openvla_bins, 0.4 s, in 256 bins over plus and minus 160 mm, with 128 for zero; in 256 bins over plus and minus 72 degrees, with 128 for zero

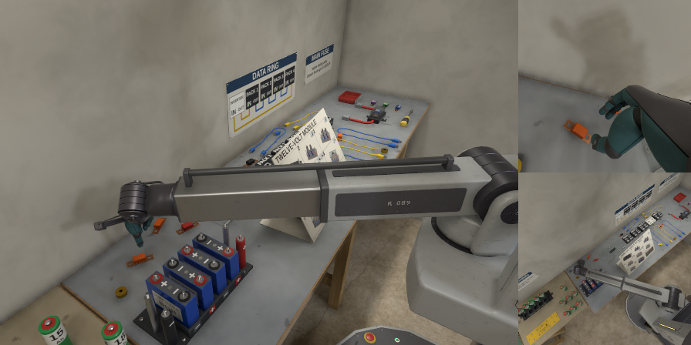R -338 179 945, 0 83 56, -44 -50 75, 37, tips 15 21 122, 24 74 123, 6 74 123, -9 31 79, -18 32 70. Base. Camera 762, 0 -83 -55

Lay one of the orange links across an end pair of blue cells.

123 148 138 128 128 128 104 128 128 128 128 128 128 128 128 128 128 128 128 128 128 128 128 128 128
